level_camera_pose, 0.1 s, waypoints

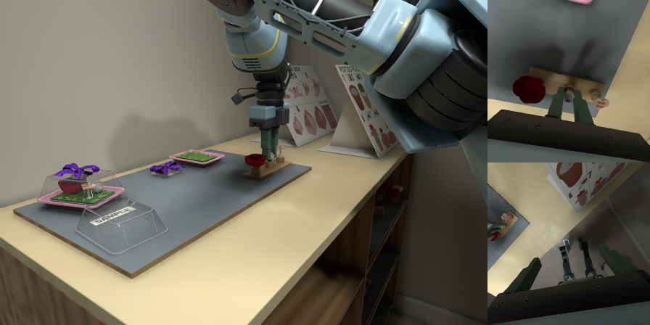R 371 -39 835, 0 100 0, 90 0 43, 110. L 62 206 788, 0 100 0, 58 0 82, 18. Base. Camera 259, 0 28 96, 100 1 0
R593490459500600500590500543110 L516551447500600500558500582018 B500500500

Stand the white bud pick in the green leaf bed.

L516551447500600500557500582017 B499500500
